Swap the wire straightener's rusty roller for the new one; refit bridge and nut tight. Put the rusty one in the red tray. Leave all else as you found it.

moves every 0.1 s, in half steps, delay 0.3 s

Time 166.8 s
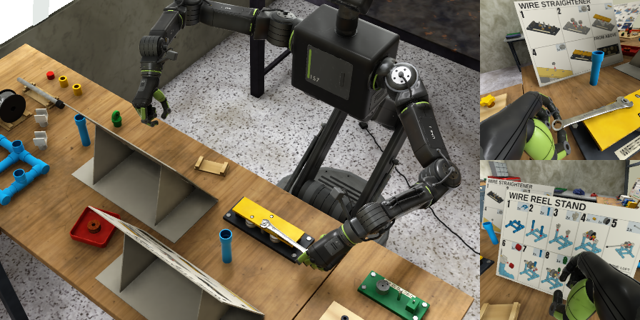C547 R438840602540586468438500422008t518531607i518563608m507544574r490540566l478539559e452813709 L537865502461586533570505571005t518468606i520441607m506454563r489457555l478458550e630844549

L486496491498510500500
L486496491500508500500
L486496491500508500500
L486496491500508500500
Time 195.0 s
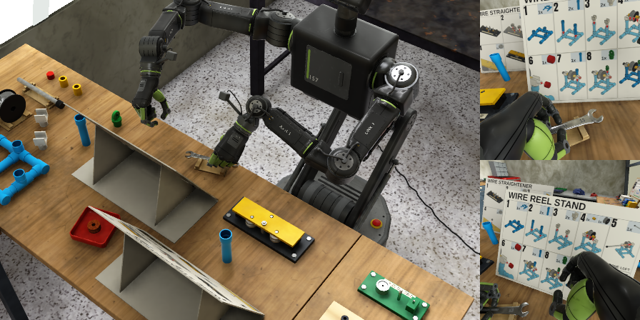C547 R438840602540586468438500422008t518531607i518563608m507544574r490540566l478539559e452813710 L473866589450586513533505594002t518467607i519443608m506456565r490458558l478459552e567848566

L502506498508500500500
L502508498508500500500
L502508498
L502506500502500500500
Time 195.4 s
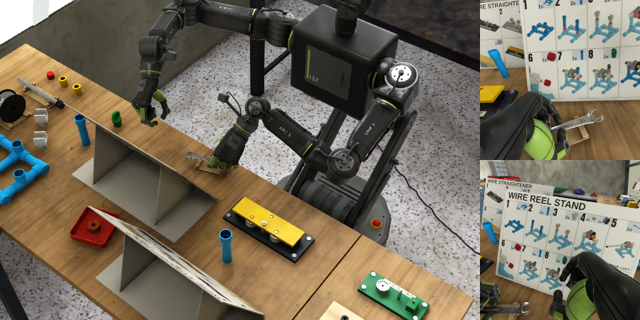C547 R438840602540586468438500422008t518531607i518563608m507544574r490540566l478539559e452813710 L473868589450585517533500595002t519467607i519443608m506456565r490458558l478459552e568849566

L502506500502500500500
L502504498
L502502498
L504502501
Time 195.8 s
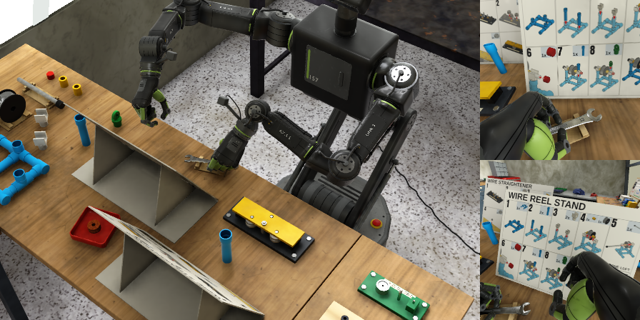C547 R438840602540586468438500422008t518531607i518563608m507544574r490540566l478539559e452813710 L473870589451585520532497595002t519467607i519443608m506456565r490458558l478459552e568851566

L504502501
hold
L502500500
L502502500
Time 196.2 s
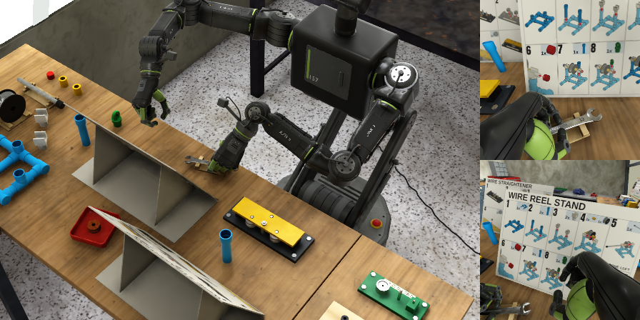C547 R438840602540586468438500422008t518531607i518563608m507544574r490540566l478539559e452813710 L473871589451585520532497595002t519467607i519443608m506456565r490458558l478459552e569852567

hold
L502498500
hold
hold
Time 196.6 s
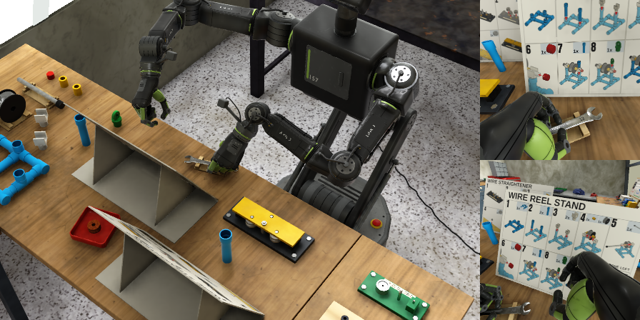C547 R438840602540586468438500422008t518531607i518563608m507544574r490540566l478539559e452813710 L473871589451585520532497595002t519467607i519443608m506456565r490458558l478459552e569852567

L504498501
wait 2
Lt500496498i500504499
Lt500498499i500502499
Lt500501500i500499500
Lt500503501i500497500
Lt500505501i500495500
Lt499512500i499486500m500501503r500500502l500501502
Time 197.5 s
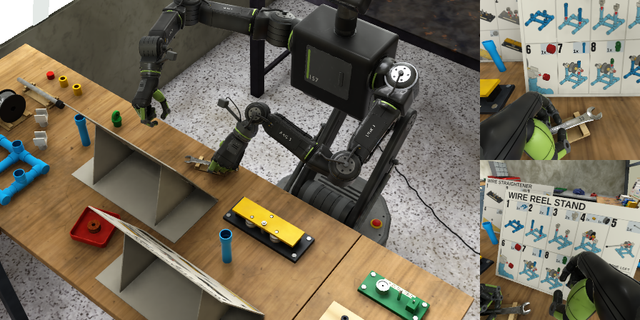C547 R438840602540586468438500422008t518531607i518563608m507544574r490540566l478539559e452813710 L473871589451585520532497595003t519467607i518443608m506456565r490458558l478459552e569852567

L502496500t498509499i498487499m500500506r500500504l500501504
Lt498506500m500501507r500501504
Lt498502499m500500506r500500503l500500503
Lr500500502
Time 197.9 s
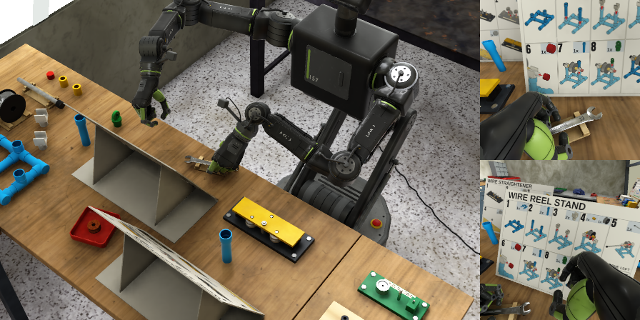C547 R438840602540586468438500422008t518531607i518563608m507544574r490540566l478539559e452813710 L473871589451585520532497595019t518478607i517430608m506456568r490458560l478460554e569852567

Lm500500502r500500502l500500502
Lr500500502
hold
L502492500r500501501
L504482501r500501501l501501501
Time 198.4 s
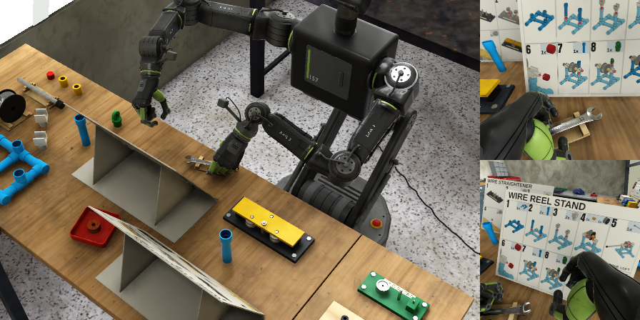C547 R438840602540586468438500422008t518531607i518563608m507544574r490540566l478539559e452813710 L473871589451585520532497595022t516479606i517427608m506457574r490458564l478460558e569852567

L504470501
L502462500r500501501
L502452500
L506442501
L510430502500502500500
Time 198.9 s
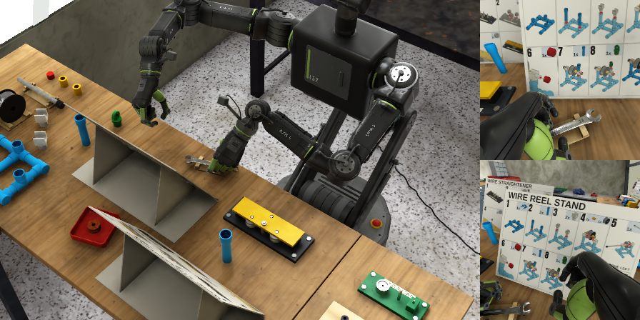C547 R438840602540586468438500422008t518531607i518563608m507544574r490540566l478539559e452813710 L473867589451585520532497595022t516479606i517427608m506457574r490459565l479461559e567849566

L514424503500504500500e492456490
L520420504500504502500e498442483
L528420504498504502500e508428475
L534430505498506502500e514422474
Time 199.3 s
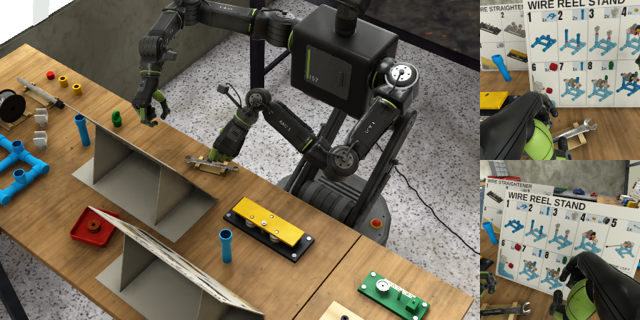C547 R438840602540586468438500422008t518531607i518563608m507544574r490540566l478539559e452813710 L474854589451585520533497594022t516479606i517427608m506457574r490460566l479461559e565842565

L537442508500506502500e522426474
L537458508500506502500e526438477
L535470508500506502500e529450480
L529484506500506502500e524470485
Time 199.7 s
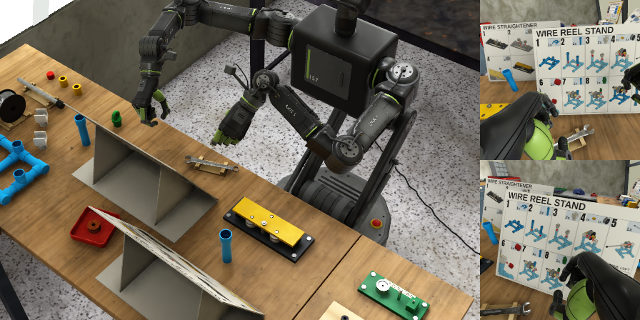C547 R438840602540586468438500422008t518531607i518563608m507544574r490540566l478539559e452813710 L481837591450584521537499593022t516479606i517427608m506457574r490460566l479461559e569826559

L523496505500506500500e517494489
L516500501500504500500
hold
hold
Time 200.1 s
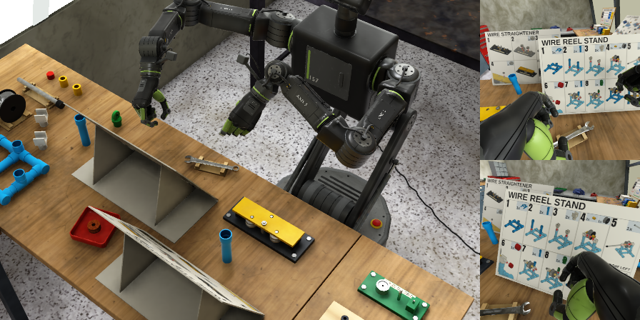C547 R438840602540586468438500422008t518531607i518563608m507544574r490540566l478539559e452813710 L486833592450584522540500591022t516479606i517427608m506457574r490460566l479461559e574819556

hold
hold
hold
hold
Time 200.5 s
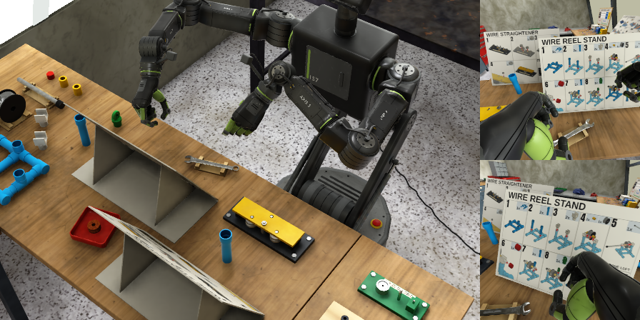C547 R438840602540586468438500422008t518531607i518563608m507544574r490540566l478539559e452813710 L487834593451584523542500591022t516479606i517427608m506457574r490460566l479461559e575820556

hold
hold
hold
hold
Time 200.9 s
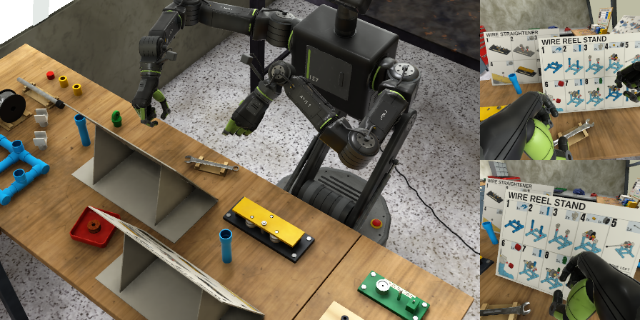C547 R438840602540586468438500422008t518531607i518563608m507544574r490540566l478539559e452813710 L487834592451584523542500591022t516479606i517427608m506457574r490460566l479461559e574820556

hold
hold
hold
hold
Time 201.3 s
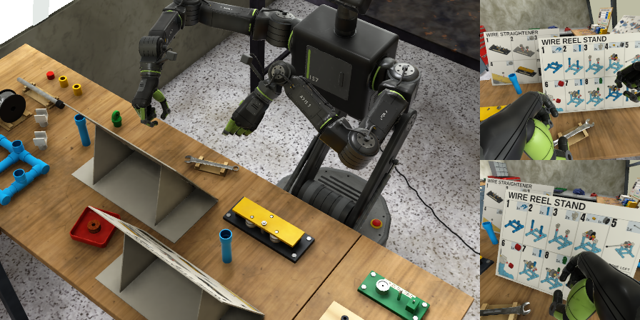C547 R438840602540586468438500422008t518531607i518563608m507544574r490540566l478539559e452813710 L487834592451584523542500591022t516479606i517427608m506457574r490460566l479461559e574820556

done
